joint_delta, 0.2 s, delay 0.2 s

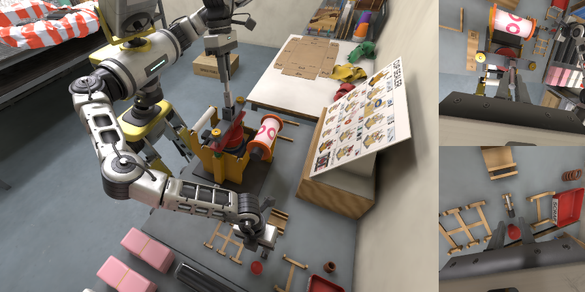R joints 82 35 -104 57 87 -56 -64, 619 -290 76, 27 0 -96, 96 0 27, 29. L joints 123 27 -86 109 114 -85 85, 362 16 411, 20 -20 -96, -2 -98 20, 13. Torso joints 377. Base. Camera 624 -506 749, -33 58 -74, 89 45 -5

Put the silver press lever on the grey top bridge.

R500500500501499500501500 L519418473451500448523487 B500500500
